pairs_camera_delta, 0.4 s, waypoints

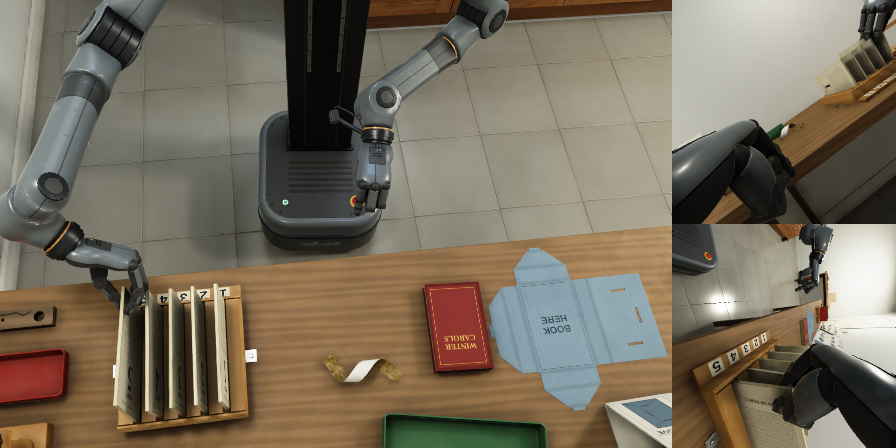R -357 130 998, 10 90 41, 95 -21 24, 0, tips 17 37 123, 24 54 125, 6 51 125, -13 48 121. L 52 -30 1196, -13 81 57, -5 -58 82, 0, tips 23 -43 81, 23 -46 124, 6 -44 75, -13 -40 67. Base. Camera 1975, 5 -41 -91

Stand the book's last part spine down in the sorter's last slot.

R: position x=-1 y=+8 z=+7 rotation rx=+2.5 ry=+0.5 rz=-0.1 thumb thumb_x=+3 thumb_y=+32 thumb_z=-16 index index_x=-2 index_y=-22 index_z=-11 middle middle_x=+0 middle_y=-12 middle_z=-7 ring ring_x=+0 ring_y=-5 ring_z=-3 | L: position x=+0 y=+0 z=+0 thumb thumb_x=+0 thumb_y=-1 thumb_z=-1 index index_x=+0 index_y=-1 index_z=+0 middle middle_x=+0 middle_y=+0 middle_z=+0 ring ring_x=+0 ring_y=+0 ring_z=+0 | base forward=+0 left=+0 turn_left=+0.0
